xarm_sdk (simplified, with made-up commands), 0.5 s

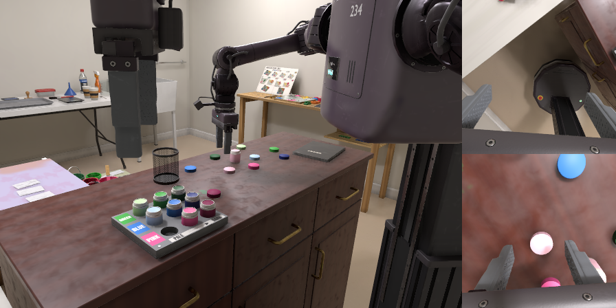R 304 -474 93, 1 0 -100, 30 -95 0, 60. L 450 243 342, 0 0 -100, 0 -100 0, 110. Base. Camera 392 587 429, -10 -94 -32, -99 10 3
right.set_servo_cartesian([303.7, -473.8, 93.0, -179.9, -0.6, 17.3])
right.set_gripper_position(462)
left.set_servo_cartesian([449.7, 243.5, 342.1, -179.9, 0.1, 0.0])
left.set_gripper_position(850)
base.move(0.0, 0.0, 0.0)

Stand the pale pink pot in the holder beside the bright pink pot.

right.set_servo_cartesian([251.9, -570.6, 85.8, -180.0, -0.4, 19.1])
left.set_servo_cartesian([449.9, 243.6, 342.1, -179.9, 0.1, 0.0])
base.move(0.0, 0.1, 0.0)
